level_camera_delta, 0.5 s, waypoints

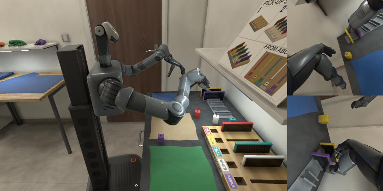R 430 484 1020, 71 70 -3, 5 -1 100, 35, tips 17 21 124, 26 72 125, 6 72 125, -13 40 67. L 235 427 1186, 0 100 0, -99 0 -15, 96, tips 17 13 122, 29 -106 123, 6 -107 125, -18 -107 121. Base. Camera 1379, -2 45 89, 100 5 0

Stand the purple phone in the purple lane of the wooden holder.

R539538497500500500501t500500500i500500500m500500500r500500500 L500500500 B500500500
